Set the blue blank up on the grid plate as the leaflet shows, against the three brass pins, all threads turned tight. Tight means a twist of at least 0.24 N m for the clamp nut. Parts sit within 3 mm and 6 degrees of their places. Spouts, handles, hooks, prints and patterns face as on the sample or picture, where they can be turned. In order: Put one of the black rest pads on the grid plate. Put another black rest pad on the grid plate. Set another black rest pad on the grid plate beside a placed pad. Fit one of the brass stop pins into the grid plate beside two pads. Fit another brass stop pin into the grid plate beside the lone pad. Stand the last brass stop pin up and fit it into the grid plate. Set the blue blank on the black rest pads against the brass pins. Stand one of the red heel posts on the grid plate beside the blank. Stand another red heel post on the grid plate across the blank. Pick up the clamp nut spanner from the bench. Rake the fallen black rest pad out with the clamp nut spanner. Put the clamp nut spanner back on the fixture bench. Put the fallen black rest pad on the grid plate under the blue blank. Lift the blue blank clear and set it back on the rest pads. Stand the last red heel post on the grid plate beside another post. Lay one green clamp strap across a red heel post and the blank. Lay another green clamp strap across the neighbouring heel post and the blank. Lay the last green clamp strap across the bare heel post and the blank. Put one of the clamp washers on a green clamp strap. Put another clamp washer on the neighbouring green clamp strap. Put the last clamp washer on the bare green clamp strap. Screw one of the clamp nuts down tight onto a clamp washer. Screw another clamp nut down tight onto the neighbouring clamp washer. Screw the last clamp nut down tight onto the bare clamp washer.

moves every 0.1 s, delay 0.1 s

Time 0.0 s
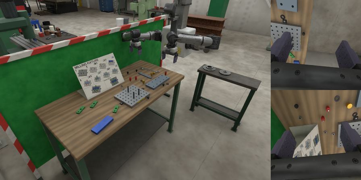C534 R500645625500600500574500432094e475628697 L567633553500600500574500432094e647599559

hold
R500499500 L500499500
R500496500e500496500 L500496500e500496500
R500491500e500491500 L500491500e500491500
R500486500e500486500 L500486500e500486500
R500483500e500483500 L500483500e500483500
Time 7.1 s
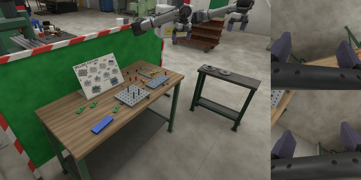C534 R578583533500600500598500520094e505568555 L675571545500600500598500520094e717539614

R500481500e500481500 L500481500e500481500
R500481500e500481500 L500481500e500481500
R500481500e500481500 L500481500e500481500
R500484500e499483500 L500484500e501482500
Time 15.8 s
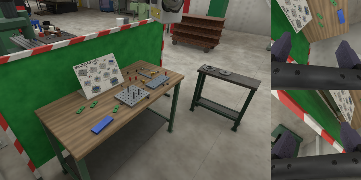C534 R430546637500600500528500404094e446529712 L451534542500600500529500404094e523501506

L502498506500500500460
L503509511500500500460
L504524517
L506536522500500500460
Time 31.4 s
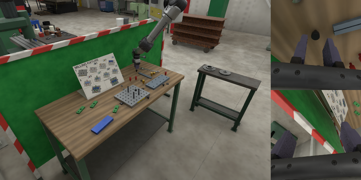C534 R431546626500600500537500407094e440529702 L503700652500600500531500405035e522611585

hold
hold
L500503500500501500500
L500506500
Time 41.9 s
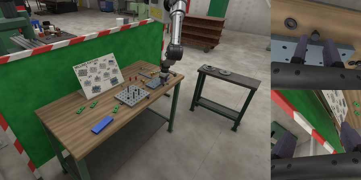C534 R431546626500600500537500407094e440529702 L565700578500600500432500426035e565602515

L500503500
L501506500500499499500
L501511501
L501514500
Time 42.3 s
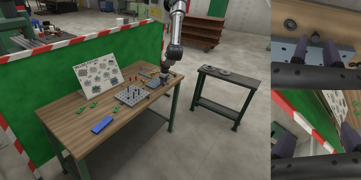C534 R431546626500600500537500407094e440529702 L565702578501600500433500426035e565603516

L501512501
L501508501
L500504500
hold
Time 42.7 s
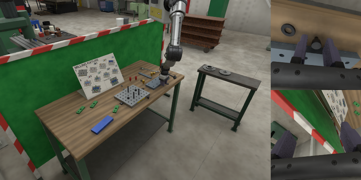C534 R431546626500600500537500407094e440529702 L566706578501600500433500426035e566605518

hold
L500500500500500500465
hold
hold
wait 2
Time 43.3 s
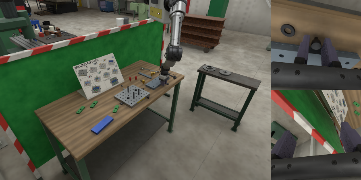C534 R431546626500600500537500407094e440529702 L566706578501600500433500426020e566605518

hold
hold
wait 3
L499494499
L498486498
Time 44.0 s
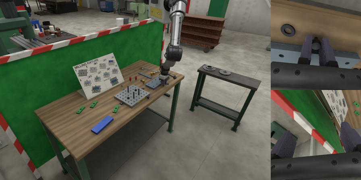C534 R431546626500600500537500407094e440529702 L566705578501600500433500426019e566604518

L491476494e494486486
L481470490e489480481
L468473482e485477480
L459481476e482476482
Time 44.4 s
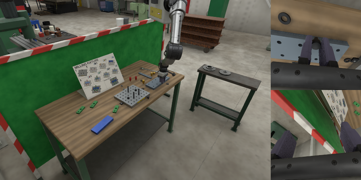C534 R431546626500600500537500407094e440529702 L558694574501600500433500426019e562596510

L454487473e479476486
L452491473e478477489
L452493473e478479491
L452492473e478480493
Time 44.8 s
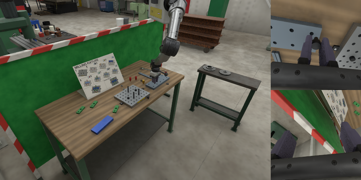C534 R431546626500600500537500407094e440529702 L538690562501600500433501426019e552587505

L452492472e478480494
L452492472e484484496
L452492473e489488497
L453492473
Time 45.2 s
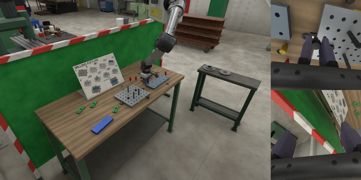C534 R431546626500600500537500407094e440529702 L517686550501600500433501426019e545579503

L452493473
L452493472
L452493473
L453495473e476492509
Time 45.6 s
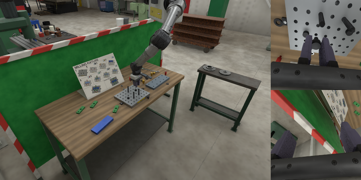C534 R431546626500600500537500407094e440529702 L496683538501600500433501426019e537575505

L456504475
L462514478
L474527486
L485535491
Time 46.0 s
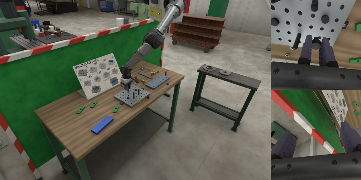C534 R431546626500600500537500407094e440529702 L479689529501600500433501426019e528579513

L494531496
L499521499
L501510500
hold
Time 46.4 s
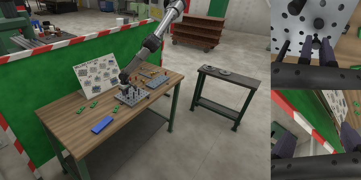C534 R431546626500600500537500407094e440529702 L478698528501600500433500426019e527587520

hold
L501501499
L501502499
L501503500
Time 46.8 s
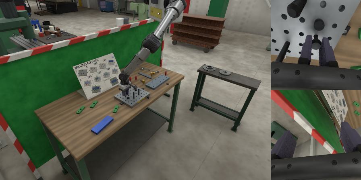C534 R431546626500600500537500407094e440529702 L478699527501600500433500426019e527587520

L500504500
L500505500
L500505500
L500505500
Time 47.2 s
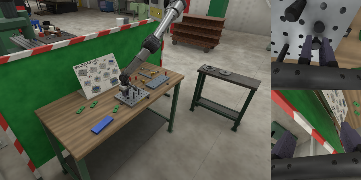C534 R431546626500600500537500407094e440529702 L478701527501600500433500426019e527589522

L500505500
L500505500
L500505500
L500505500500500499510
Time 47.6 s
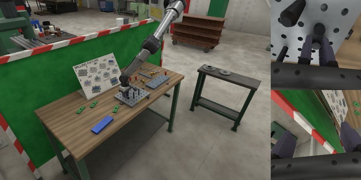C534 R431546626500600500537500407094e440529702 L478703527501600500433500426019e527591524

L500503500500500499509
hold
hold
hold
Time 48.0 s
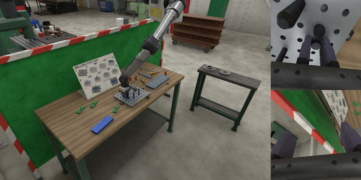C534 R431546626500600500537500407094e440529702 L478704527502600500433501426028e526592525

hold
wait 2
L500493500
L501485500e499484485
L504471499e502472473
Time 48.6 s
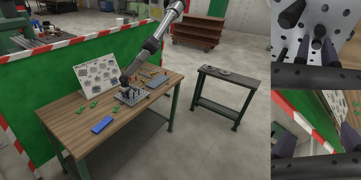C534 R431546626500600500537500407094e440529702 L478702528502600500433501426028e526589522

L511461499500500500508e508464465
L524460498
L537467500
L548479500
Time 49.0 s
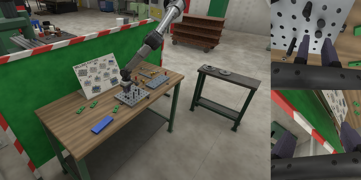C534 R431546626500600500537500407094e440529702 L485686527501600500433500426030e533574506

L554490500
L557497500e536491480
L557502500e535494484
L551510500e532502490
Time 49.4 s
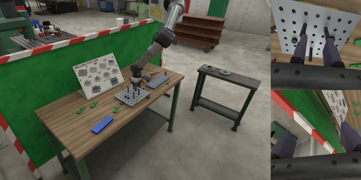C534 R431546626500600500537500407094e440529702 L508682527501600500433501426036e548570497

L546520500e526510497
L533531501500500501500e513518505
L520537500
L508531501
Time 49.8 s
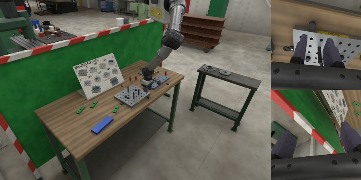C534 R431546626500600500537500407094e440529702 L526692527500600500433500426036e555577499

L502520500
L500509499
hold
hold
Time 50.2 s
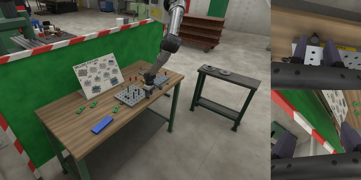C534 R431546626500600500537500407094e440529702 L527700527500600500433500426036e554581501

hold
L500503500
L500507500
L500511501
L500513501501501500500
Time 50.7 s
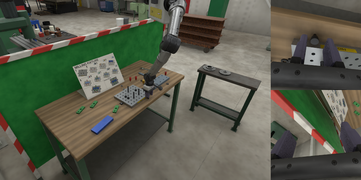C534 R431546626500600500537500407094e440529702 L527702527500600500433500426036e553583503

L500512501
L500508500500500500500
L500504500
hold
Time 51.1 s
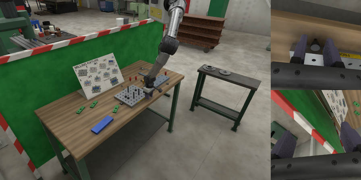C534 R431546626500600500537500407094e440529702 L527706527500600500432501426036e552586505

L500500500
L500500500500500500465
hold
hold
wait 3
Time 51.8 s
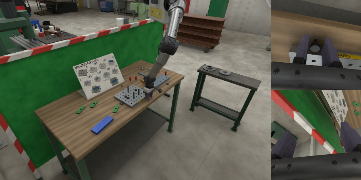C534 R431546626500600500537500407094e440529702 L527706527500600500432501426021e552586505

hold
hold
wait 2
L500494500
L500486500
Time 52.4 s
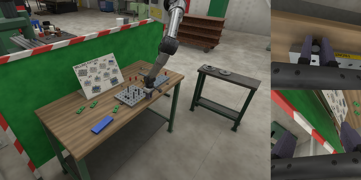C534 R431546626500600500537500407094e440529702 L527706527500600500432501426019e553585504

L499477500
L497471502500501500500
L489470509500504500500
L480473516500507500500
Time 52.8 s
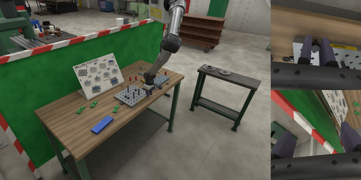C534 R431546626500600500537500407094e440529702 L526696528500600500431500427020e555578499

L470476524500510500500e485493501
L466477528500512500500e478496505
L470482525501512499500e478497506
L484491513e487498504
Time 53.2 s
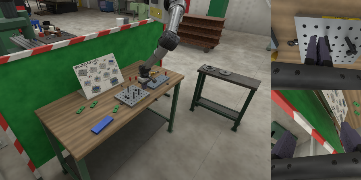C534 R431546626500600500537500407094e440529702 L513685539500600500421500439000e547575501

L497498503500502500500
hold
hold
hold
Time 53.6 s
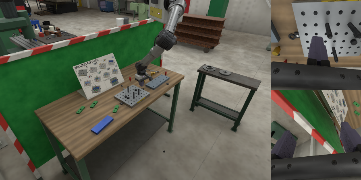C534 R431546626500600500537500407094e440529702 L511684540501600500418501442000e546575501

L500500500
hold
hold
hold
